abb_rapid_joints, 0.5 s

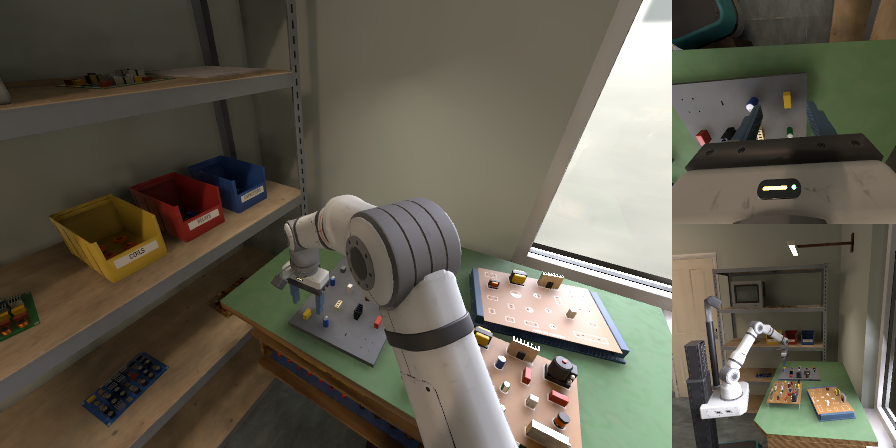R joints -43 37 88 0 56 55, 497 407 69, -1 0 -100, 21 98 0, 64. Torso joints 407. Base. Camera 9 177 659, 81 25 -54, 30 -96 0
MoveAbsJ [-42.9,37.3,87.5,0.1,55.6,55.0], vmax, fine, tool0;
g_MoveTo 63.6;
Set_torso [406.5];
Set_base [0.0,0.0,0.0];

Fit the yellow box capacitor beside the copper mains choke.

MoveAbsJ [-43.1,38.2,87.8,0.4,54.3,54.9], vmax, fine, tool0;
Set_base [-0.1,0.0,0.0];
